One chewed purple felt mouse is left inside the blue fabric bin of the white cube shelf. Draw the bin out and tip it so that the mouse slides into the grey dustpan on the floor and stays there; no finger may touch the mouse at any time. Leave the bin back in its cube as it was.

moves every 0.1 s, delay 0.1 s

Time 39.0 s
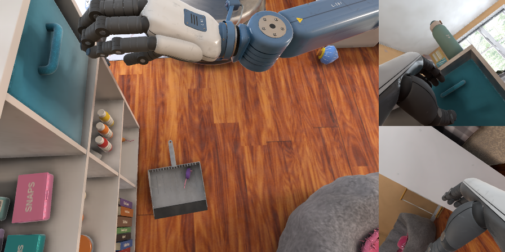C568 R430704423581491442442507419136t521485675i530648677m506649678r482650673l460647646e413668580 L469595331413550497550587502084t522486677i530381678m506381678r482380673l461379656e630600383

L510501500500501497500
L501501500
R499502500
Ll500499500
hold
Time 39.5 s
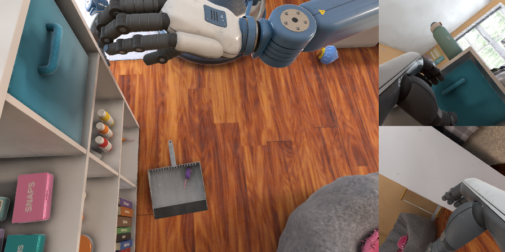C568 R430704423581491442442507419136t521485675i530648677m506649678r482650673l460647646e413668580 L476595331415553497553585502090t522489677i530378678m506378678r482377673l461375655e635594385

hold
hold
hold
hold
hold
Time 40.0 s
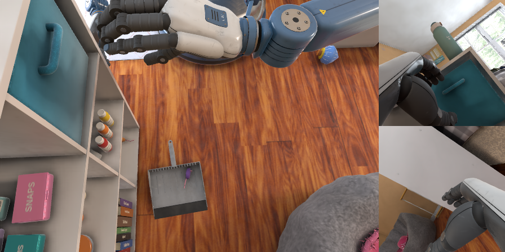C568 R430704423581491442442507419136t521485675i530648677m506649678r482650673l460647646e413668580 L476594331415553497553585502090t522489677i530378678m506378678r482377673l461374655e635594385

hold
hold
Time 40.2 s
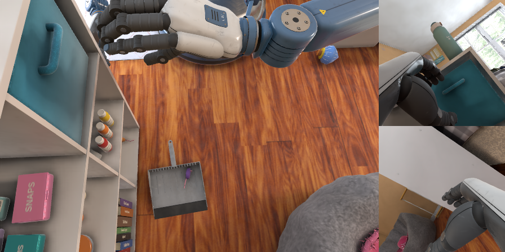C568 R430704423581491442442507419136t521485675i530648677m506649678r482650673l460647646e413668580 L476594331415553497553585502090t522489677i530378678m506378678r482377673l461374655e635594385

hold
hold
hold
hold
hold
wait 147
done
